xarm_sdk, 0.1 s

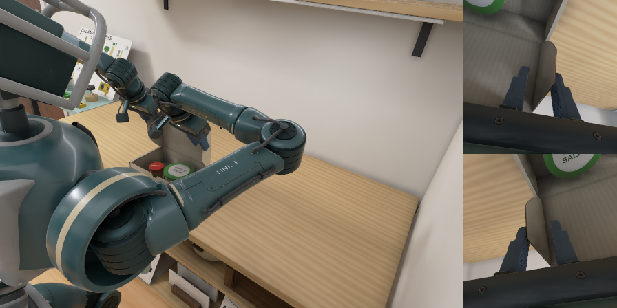R 444 -39 168, 51 -6 -86, 10 100 -1, 30. L 445 151 167, 51 6 -86, -11 99 0, 30. Base. Camera -145 -535 597, 72 47 -51, 59 -81 8
right.set_servo_cartesian([444.4, -38.8, 168.0, -179.4, 30.8, 174.8])
right.set_gripper_position(229)
left.set_servo_cartesian([445.1, 150.9, 166.6, 179.9, 31.0, -173.7])
left.set_gripper_position(229)
base.move(0.0, 0.0, 0.0)

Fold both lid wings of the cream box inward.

right.set_servo_cartesian([441.4, -50.6, 175.0, -179.4, 30.8, 184.8])
right.set_gripper_position(243)
left.set_servo_cartesian([442.1, 163.7, 173.6, 179.9, 31.0, -183.7])
left.set_gripper_position(243)
base.move(-0.1, 0.1, 0.0)
